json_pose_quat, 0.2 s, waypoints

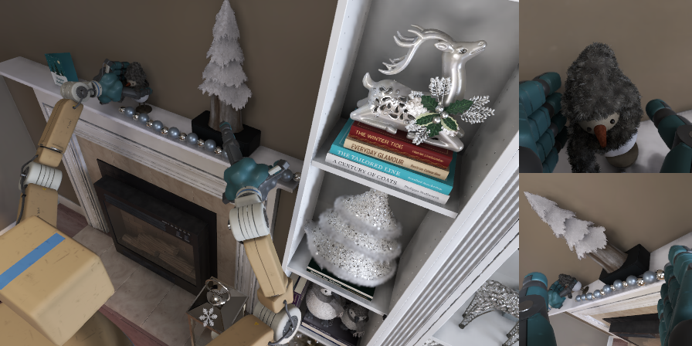R 579 -1 1545, 74 67 -8, 38 -52 -76, 156, tips 0 -96 181, 43 93 184, 14 93 184, -14 93 184, -43 93 184. L 707 729 1448, 96 14 -23, 9 -97 -22, 113, tips 0 71 181, 43 -68 184, 14 -68 184, -14 -68 184, -43 -68 184. Camera 13 -455 2107, 61 44 -66, 63 -77 8
{"right": {"position": [0.579, -0.001, 1.545], "rotation": [0.488, -0.733, 0.053, -0.471], "gripper": 0.156, "thumb": [0.000, -0.096, 0.181], "index": [0.043, 0.093, 0.184], "middle": [0.014, 0.093, 0.184], "ring": [-0.014, 0.093, 0.184], "little": [-0.043, 0.093, 0.184]}, "left": {"position": [0.707, 0.729, 1.448], "rotation": [0.116, -0.785, 0.030, -0.608], "gripper": 0.113, "thumb": [0.000, 0.071, 0.181], "index": [0.043, -0.068, 0.184], "middle": [0.014, -0.068, 0.184], "ring": [-0.014, -0.068, 0.184], "little": [-0.043, -0.068, 0.184]}}

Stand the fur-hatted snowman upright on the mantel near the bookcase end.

{"right": {"rotation": [0.485, -0.736, 0.051, -0.470], "little": [-0.043, 0.092, 0.184]}, "left": {"position": [0.706, 0.729, 1.449], "rotation": [0.117, -0.784, 0.029, -0.609], "gripper": 0.097, "thumb": [0.000, 0.061, 0.180], "index": [0.043, -0.058, 0.184], "middle": [0.014, -0.058, 0.184], "ring": [-0.014, -0.058, 0.184], "little": [-0.043, -0.058, 0.184]}}
